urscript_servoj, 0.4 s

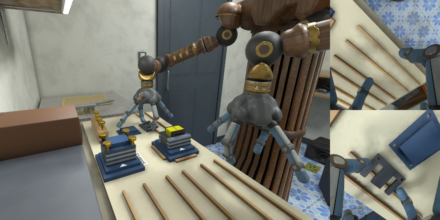R joints 41 65 -89 105 66 -97 146, 642 -125 45, -1 1 -100, 11 -99 -1, 88, tips 0 -54 179, 146 0 157, 0 54 179, -140 0 163. L joints 73 95 -105 125 85 -75 55, 533 369 115, 0 0 -100, -100 -6 0, 88, tips 0 54 179, 146 0 158, 0 -54 179, -146 0 157. Torso joints 366. Camera 951 688 391, -42 -85 -31, -90 44 2
servoj([0.7121, 1.1389, -1.5559, 1.8307, 1.1593, -1.6863, 2.5518]) # right
rq_move(140) # right
set_thumb([0.000, -0.054, 0.179]) # right
set_index([0.146, 0.000, 0.157]) # right
set_middle([0.000, 0.054, 0.179]) # right
set_ring([-0.140, 0.000, 0.163]) # right
servoj([1.2731, 1.6536, -1.8322, 2.1785, 1.4871, -1.3030, 0.9634]) # left
rq_move(140) # left
set_thumb([0.000, 0.054, 0.179]) # left
set_index([0.146, 0.000, 0.158]) # left
set_middle([0.000, -0.054, 0.179]) # left
set_ring([-0.146, 0.000, 0.157]) # left
set_torso([0.366])

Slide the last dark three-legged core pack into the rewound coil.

servoj([0.7126, 1.1386, -1.5563, 1.8321, 1.1586, -1.6860, 2.5518]) # right
rq_move(166) # right
set_thumb([0.000, -0.043, 0.179]) # right
set_middle([0.000, 0.042, 0.179]) # right
set_ring([-0.146, 0.000, 0.157]) # right
set_thumb([0.000, 0.055, 0.179]) # left
set_index([0.146, 0.000, 0.157]) # left
set_ring([-0.146, 0.000, 0.158]) # left
